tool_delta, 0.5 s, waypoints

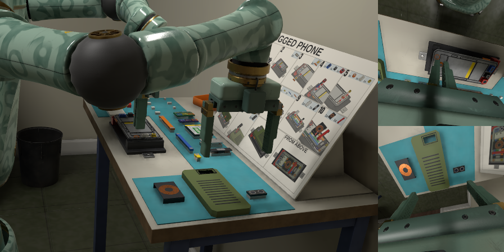R 114 293 751, 1 100 0, 94 -1 34, 110. L -78 343 977, 0 100 1, -36 -1 93, 7. Base. Camera 403, 3 33 94, 100 -10 0

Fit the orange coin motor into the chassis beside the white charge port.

R500500500 L507489504501500500493 B500500500
